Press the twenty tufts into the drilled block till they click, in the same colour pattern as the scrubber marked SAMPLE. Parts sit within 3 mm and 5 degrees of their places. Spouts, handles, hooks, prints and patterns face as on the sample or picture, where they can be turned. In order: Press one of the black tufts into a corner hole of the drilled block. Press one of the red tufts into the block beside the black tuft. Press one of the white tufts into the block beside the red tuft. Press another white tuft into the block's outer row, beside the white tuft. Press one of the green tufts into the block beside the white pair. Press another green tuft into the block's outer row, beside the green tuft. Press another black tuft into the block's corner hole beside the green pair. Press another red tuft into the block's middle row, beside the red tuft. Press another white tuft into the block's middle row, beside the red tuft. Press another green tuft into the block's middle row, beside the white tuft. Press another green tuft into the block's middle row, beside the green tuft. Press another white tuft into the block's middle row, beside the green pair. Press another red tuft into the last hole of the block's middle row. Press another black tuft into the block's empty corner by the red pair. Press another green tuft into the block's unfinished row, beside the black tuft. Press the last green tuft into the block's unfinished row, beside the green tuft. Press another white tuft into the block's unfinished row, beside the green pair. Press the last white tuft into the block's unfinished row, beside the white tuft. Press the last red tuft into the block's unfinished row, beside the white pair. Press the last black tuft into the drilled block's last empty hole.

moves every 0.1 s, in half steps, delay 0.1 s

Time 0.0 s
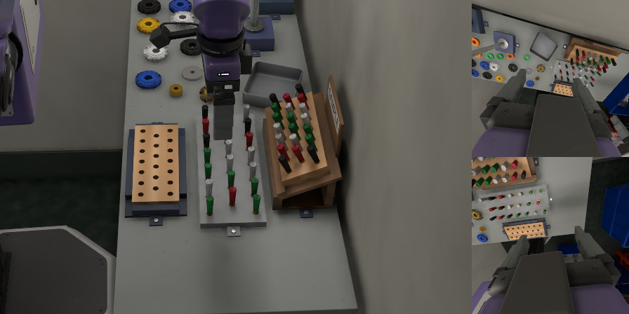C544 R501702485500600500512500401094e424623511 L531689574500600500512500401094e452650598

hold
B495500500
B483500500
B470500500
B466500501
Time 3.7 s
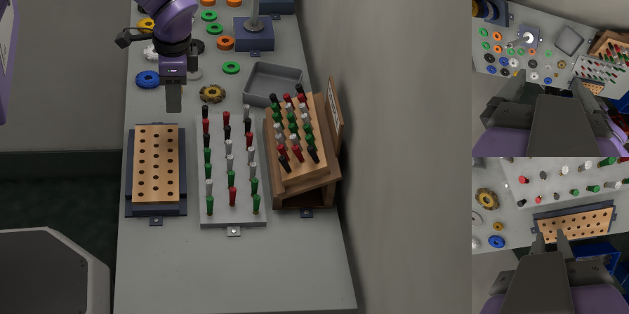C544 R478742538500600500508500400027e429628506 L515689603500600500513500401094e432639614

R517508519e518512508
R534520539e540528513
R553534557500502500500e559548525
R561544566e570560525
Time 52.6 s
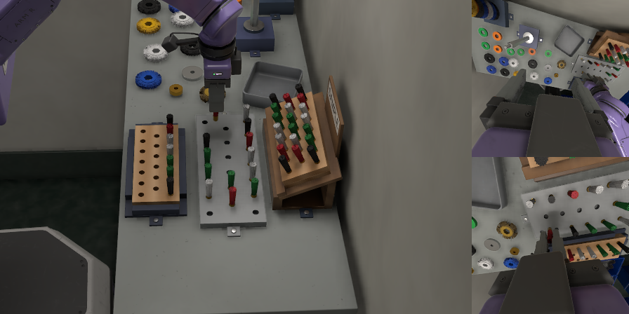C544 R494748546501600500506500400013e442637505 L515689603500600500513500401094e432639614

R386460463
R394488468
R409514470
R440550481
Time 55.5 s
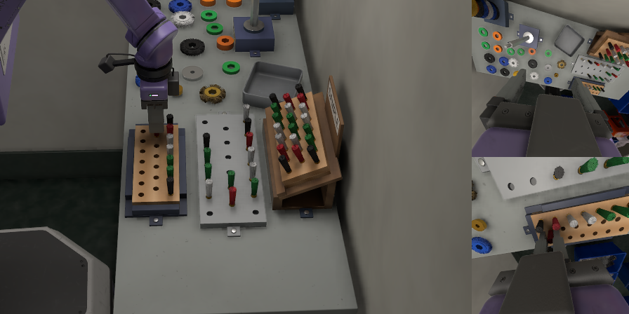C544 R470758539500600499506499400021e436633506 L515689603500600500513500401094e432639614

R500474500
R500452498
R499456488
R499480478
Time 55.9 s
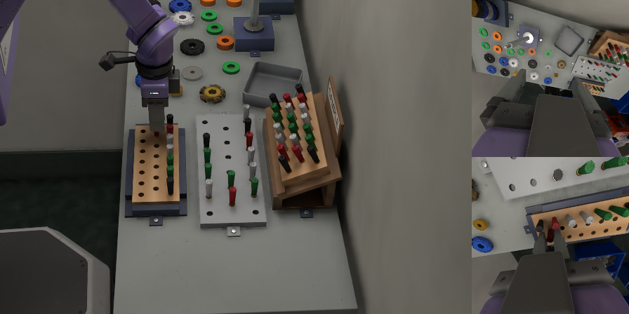C544 R470753539500600500506500400019e433630503 L515689603500600500513500401094e432639614

R501508477
R501522487
R501528496
R498528500
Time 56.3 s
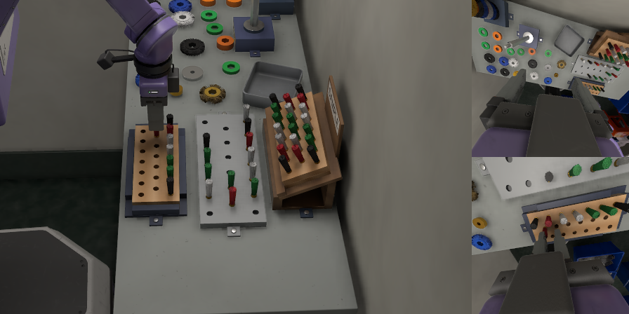C544 R470753536500600500506500400018e434630502 L515689603500600500513500401094e432639614

R500530500
hold
hold
R506502501500500500500
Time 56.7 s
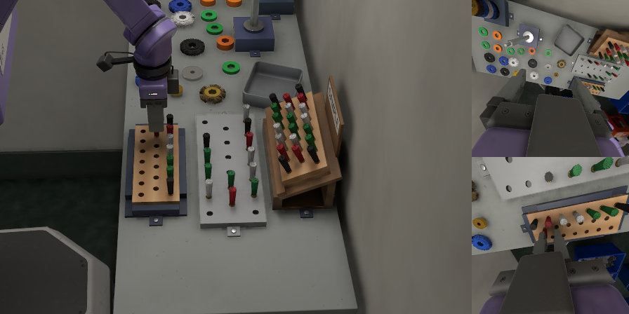C544 R470753536501600501506501400018e434631502 L514688603500600500513500401094e432639614

hold
hold
hold
hold
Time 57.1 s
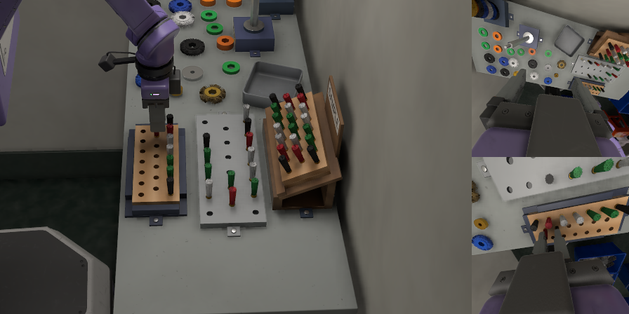C544 R471753536500600501506501400018e434631501 L515689603500600500513500401094e432639614

R500498500498500500509
R505492503498500500500 L502502500
R528488514
R556486528
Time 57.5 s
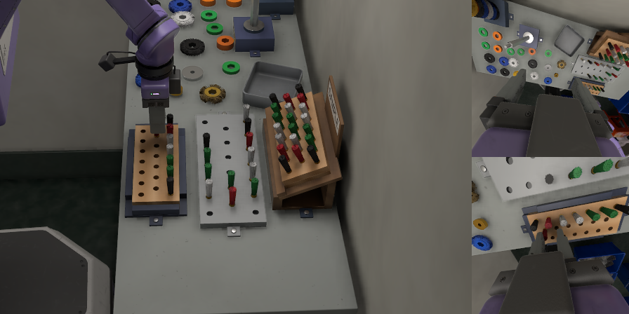C544 R471753536500600500506500400027e434630502 L515689603500600500513500401094e432639614

R583490540
R601494546
R611498550
R613502551
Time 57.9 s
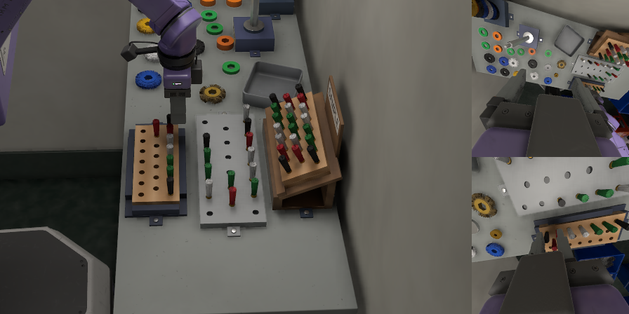C544 R485751542500600500506500400027e442637505 L515689603500600500513500401094e432639614

R611506552498500499500
R609512550
R602522548
R590530540
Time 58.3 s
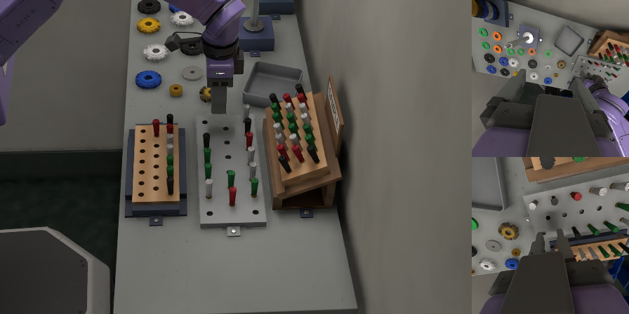C544 R504752551500600499506499400027e451650511 L515689603500600500513500401094e432639614

R560540527
R530544513
R507534504
R500518500
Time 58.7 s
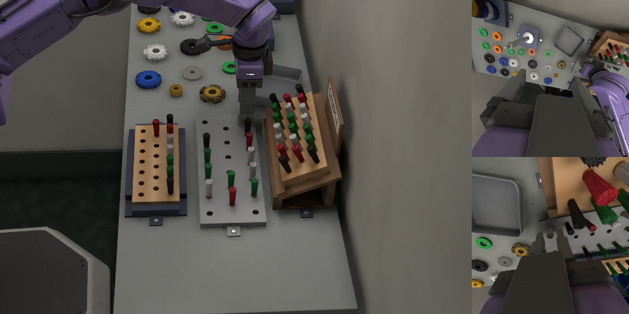C544 R514759555500600499506499400027e456661514 L515689603500600500513500401094e432639614

hold
hold
R500500500
hold
hold
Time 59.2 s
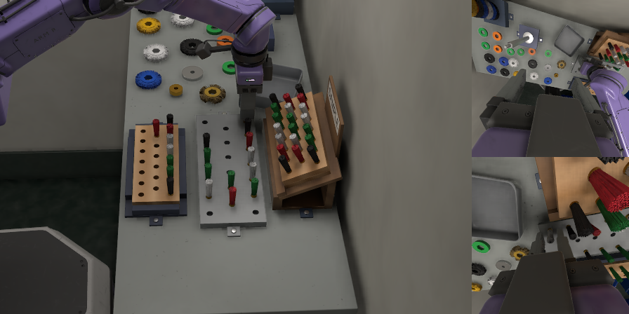C544 R514760556500600499506499400027e456661514 L515689603500600500513500401094e432639614

hold
R498500500
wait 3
R500498498500500500473
hold
hold
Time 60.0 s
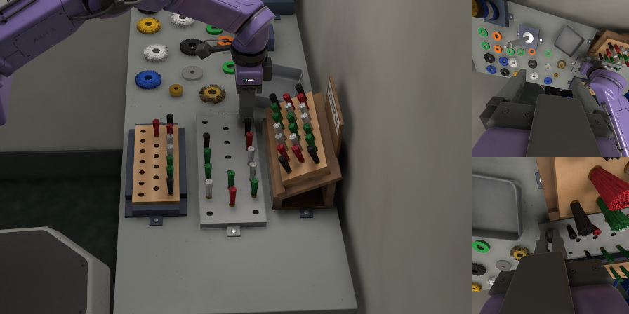C544 R514760555500600499506499400013e456661514 L515689603500600500513500401094e432639614

R500500500
R500498500
R500486500
R495470497
R472454486
R441444469e465418467
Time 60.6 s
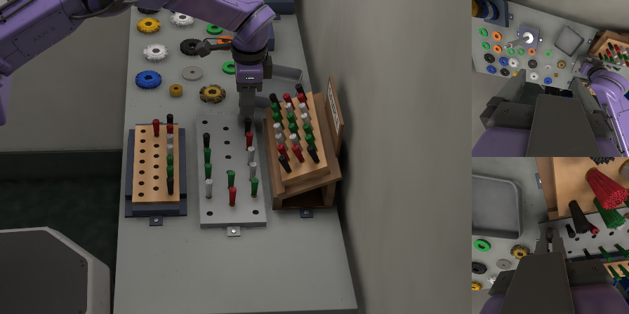C544 R513757555501600499506499400013e454657513 L515689603500600500513500401094e432639614

R411438453
R394436443
R387442439
R384448437
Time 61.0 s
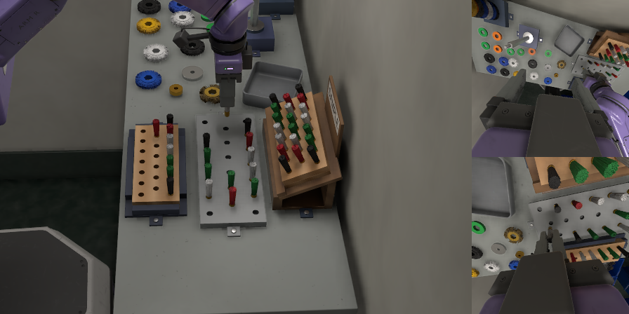C544 R499747548501600500506500400013e444639505 L515689603500600500513500401094e432639614

R384462437
R387476439
R394500443
R406524450
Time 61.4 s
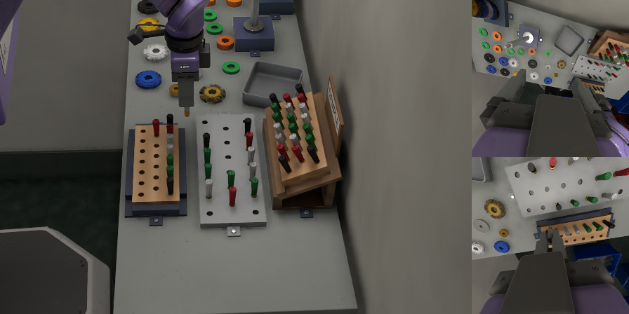C544 R480741537501600499506499400013e430627498 L515689603500600500513500401094e432639614

R439554467
R469570483
R493558496
R500532500
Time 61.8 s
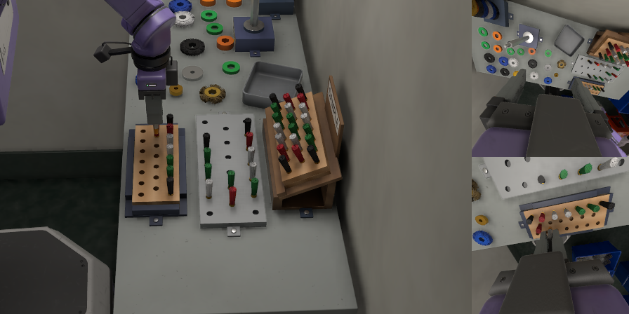C544 R470749532500600499506499400013e431628500 L515689603500600500513500401094e432639614

hold
hold
hold
R500508500
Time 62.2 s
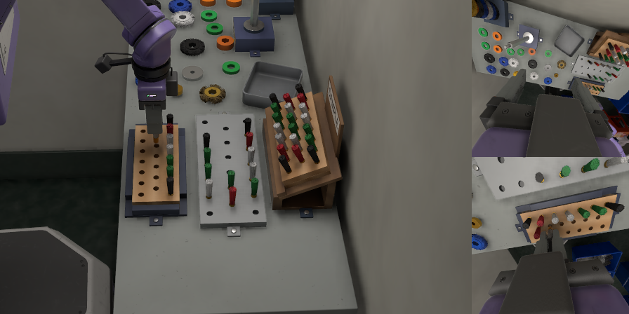C544 R470752532501600499506499400013e432629501 L515689603500600500513500401094e432639614

R502518500
R502530500
R501534498
R500528500
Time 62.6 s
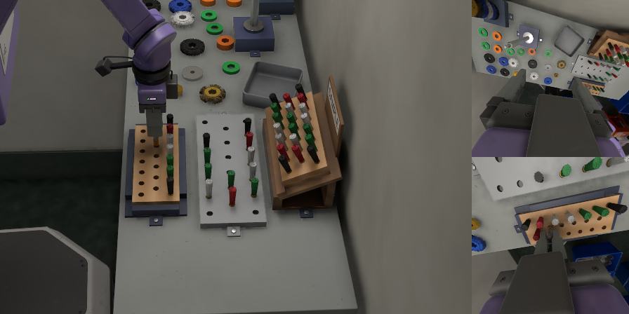C544 R470755532500600499506499400013e434631503 L515689603500600500513500401094e432639614

hold
hold
hold
hold
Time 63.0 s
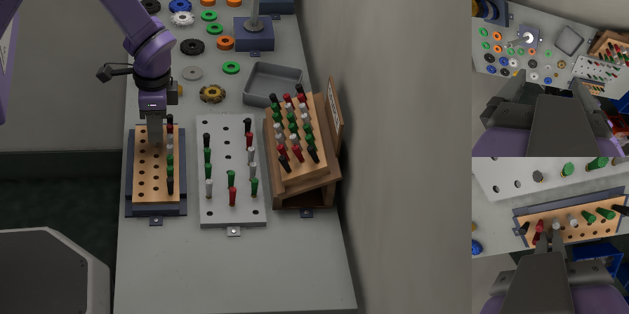C544 R470757532501600499506499400013e435631503 L515689603500600500513500401094e432639614

R500504500500500500510
R500504500500500500506
hold
hold
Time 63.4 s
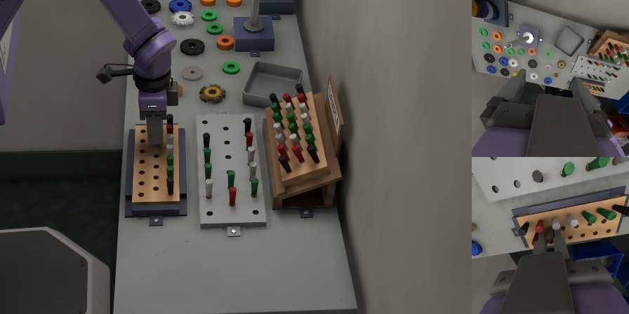C544 R470758532501600499506499400019e435632504 L515689603500600500513500401094e432639614

R498484499
R498460499
R500452492
R502468481
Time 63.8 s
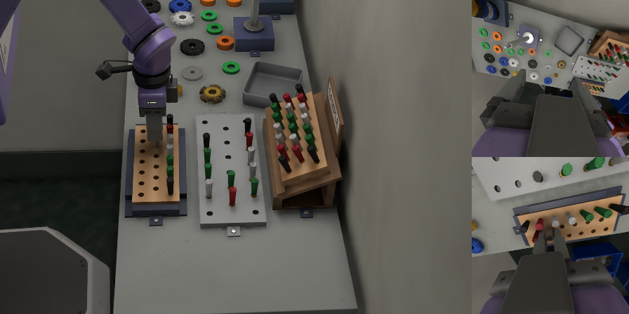C544 R470753531501600499506499400019e432629501 L515689603500600500513500401094e432639614

R502496475
R502518481
R502526491
R500528498
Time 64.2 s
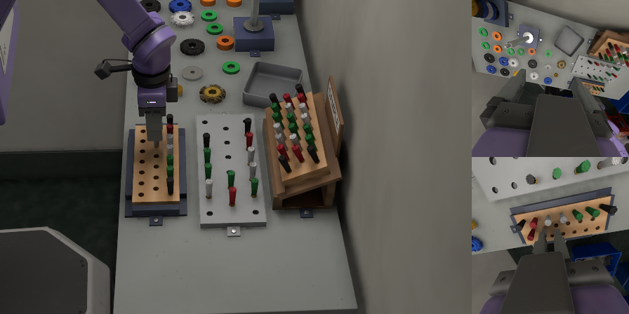C544 R470753528501600499506499400018e433629499 L515689603500600500513500401094e432639614

R500528500
hold
hold
hold
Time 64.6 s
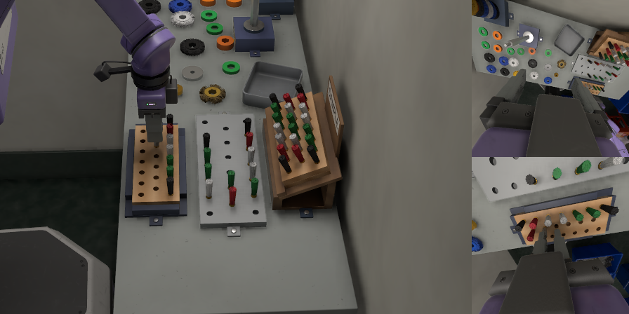C544 R470753528501600501506500400018e433629499 L514688603500600500513500401094e432639614

hold
hold
R500508498
R505490495e496496491
R528470481e495492470
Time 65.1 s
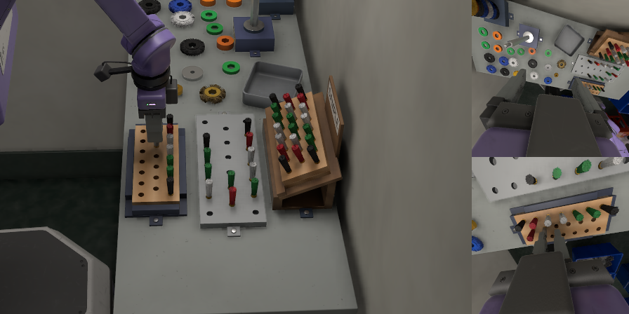C544 R470753528500600500506500400019e433629498 L515689603500600500513500401094e432639614

R559454463498500500509e503494452
R589458442
R605478432
R607518431
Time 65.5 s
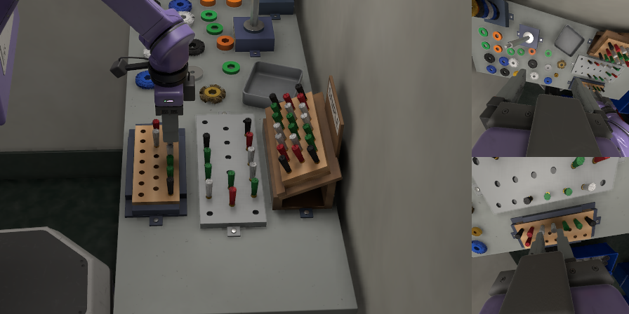C544 R483747520500600500506500400028e436629490 L515688603500600500513500401094e432639614

R597554440
R563574460
R530574480
R507552496
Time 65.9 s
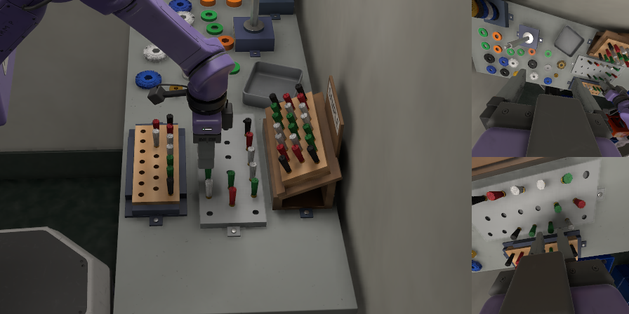C544 R496757512499600499506499400028e447638487 L515689603500600500513500401094e432639614

hold
hold
hold
hold
R500500500500500500473
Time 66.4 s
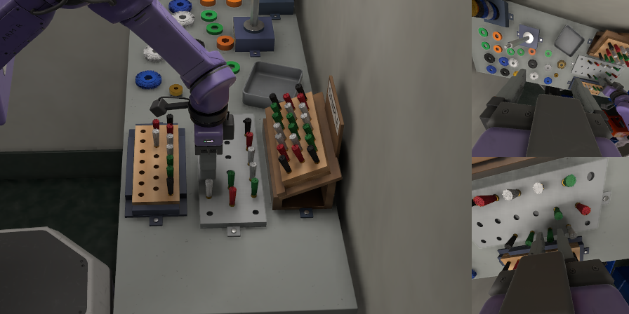C544 R496760512500600499506499400028e448640488 L515689603500600500513500401094e432639614

hold
hold
hold
R498486500
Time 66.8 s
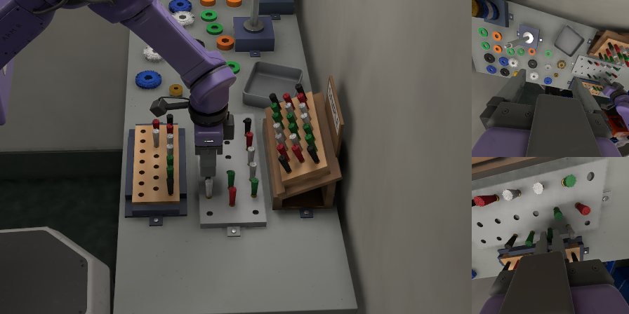C544 R496760512500600499506499400012e448640488 L515689603500600500513500401094e432639614

R498460500
R483432508
R456414521
R422414537
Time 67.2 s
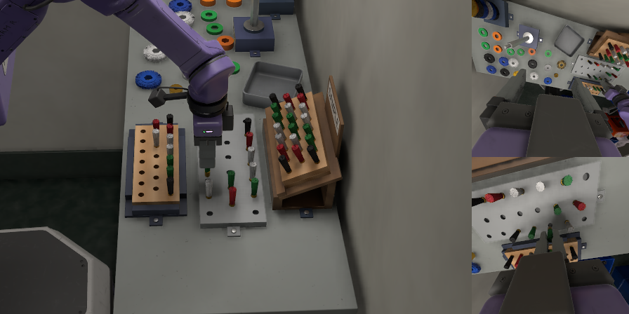C544 R493751513501600499506499400012e442634487 L515689603500600500513500401094e432639614

R399424549
R391452553e422452510
R397488549
R420528537
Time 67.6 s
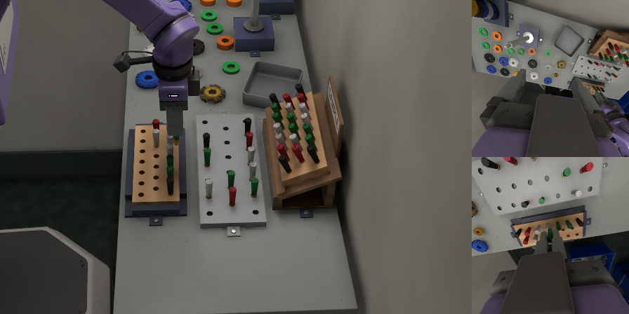C544 R476741522501600499506499400012e428625489 L515689603500600500513500401094e432639614

R454564521
R481570509
R494548501
R500520500
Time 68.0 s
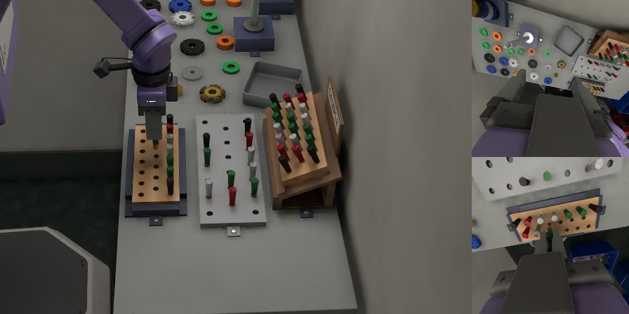C544 R470751525500600499506499400012e432627495 L515689603500600500513500401094e432639614

hold
hold
hold
R502508500
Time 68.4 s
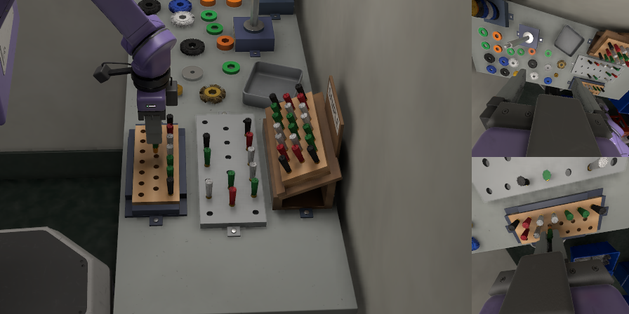C544 R470751524500600499506499400012e432628495 L515689603500600500513500401094e432639614

R502518500
R500530500
R500536500
R500528500
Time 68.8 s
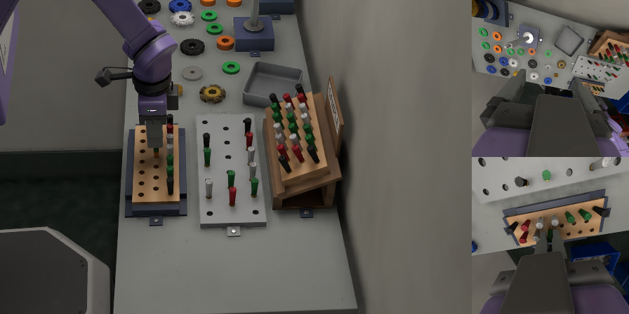C544 R470756524500600499506499400012e435630497 L515689603500600500513500401094e432639614

hold
hold
R500504498
hold
R500504498500500500510
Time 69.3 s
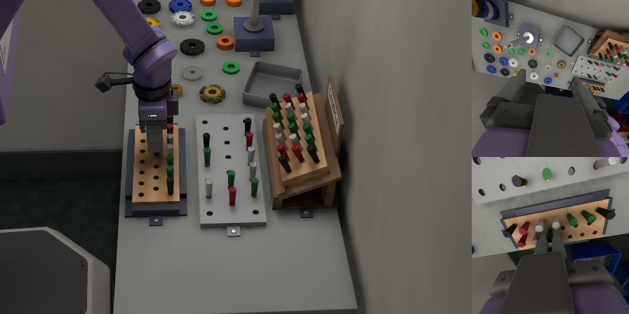C544 R470757525500600499506499400013e436630498 L515689603500600500513500401094e432639614

R500504498500500500506
hold
hold
R500494500
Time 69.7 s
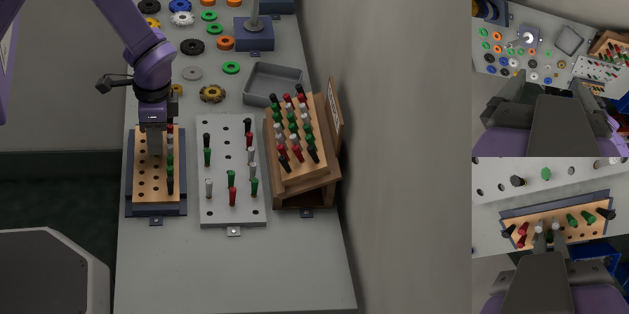C544 R470758524500600499506499400019e436631498 L515689603500600500513500401094e432639614

R500472500
R500454498
R501458487
R501482477
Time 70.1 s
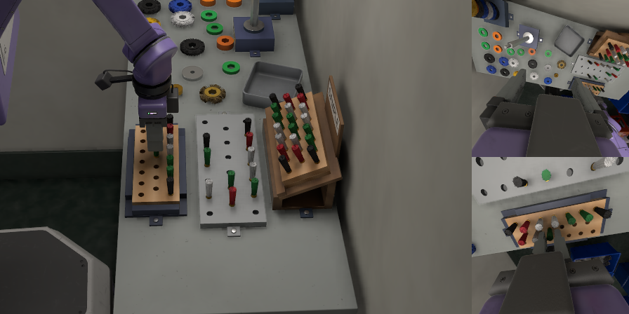C544 R471753524500600499506499400019e432628495 L515689603500600500513500401094e432639614

R501508477
R501524487
R501528496500500500500
R500526500
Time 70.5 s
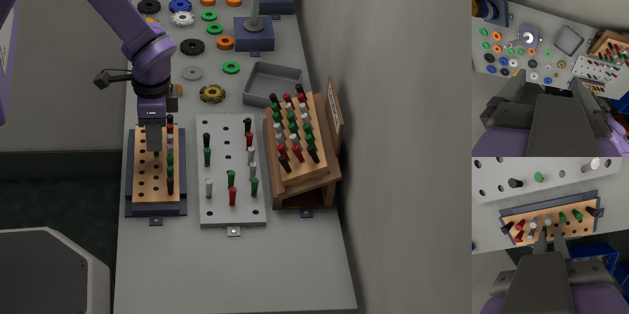C544 R471753521500600499506499400018e433628494 L515689603500600500513500401094e432639614

R500528500
hold
hold
hold
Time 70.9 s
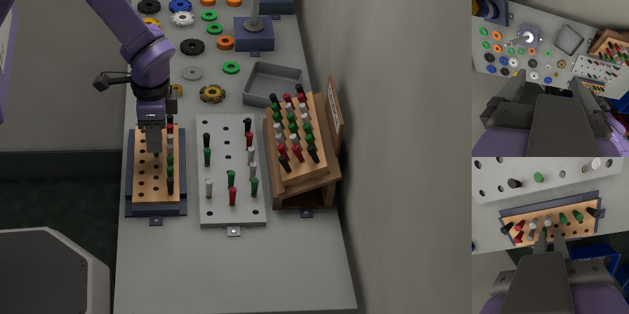C544 R471753521501600501506501400018e433628494 L514688603500600500513500401094e432639614

hold
R500508498
R505490497
R530478487
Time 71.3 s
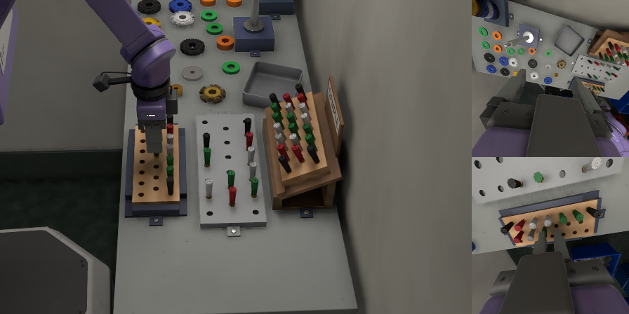C544 R471753521500600500506500400019e433628493 L515689603500600500513500401094e432639614

R562468477498500499509
R590472464
R609484458
R619496455
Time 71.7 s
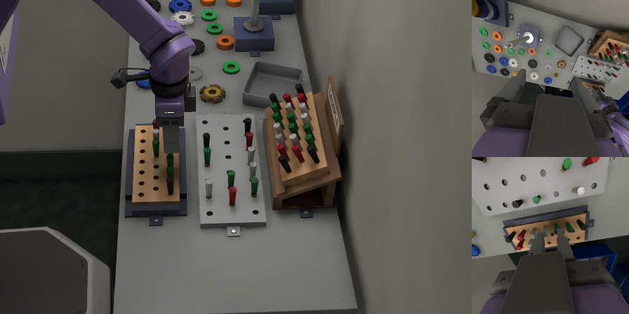C544 R483749516501600500506500400028e436630489 L515688603500600500513500401094e432639614

R623504454e563548464
R620512453500500500500e566556468
R618520453e565564472
R611530455e562568483
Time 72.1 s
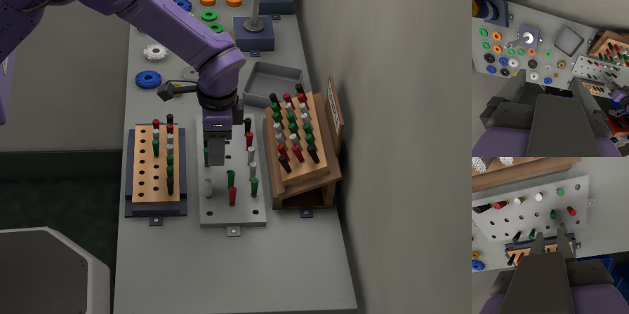C544 R504750508500600500506500400028e447639483 L515689603500600500513500401094e432639614

R596538463e557568489
R564546477
R531550491
R508538500
